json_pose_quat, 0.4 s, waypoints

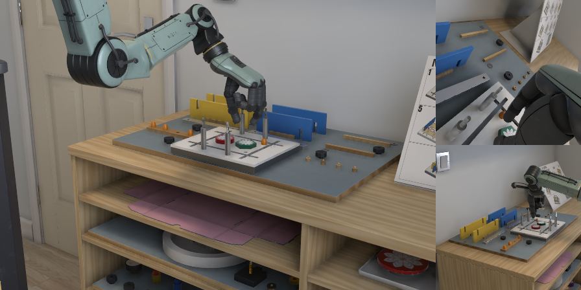R 587 13 100, 0 0 -100, 42 -91 0, 11, tips 19 34 149, 20 78 150, 8 52 88, -13 48 80. Base. Camera -442 -1012 495, 64 70 -31, 74 -68 0
{"arm": {"position": [0.587, 0.013, 0.100], "rotation": [0.000, 0.977, 0.213, -0.001], "gripper": 0.011, "thumb": [0.019, 0.034, 0.149], "index": [0.020, 0.078, 0.150], "middle": [0.008, 0.052, 0.088], "ring": [-0.013, 0.048, 0.080]}, "base": [0.000, 0.000, 0.000]}

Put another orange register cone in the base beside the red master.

{"arm": {"position": [0.568, 0.075, 0.101], "rotation": [0.000, 0.887, 0.461, 0.001], "index": [0.021, 0.078, 0.150], "middle": [0.008, 0.052, 0.089]}}
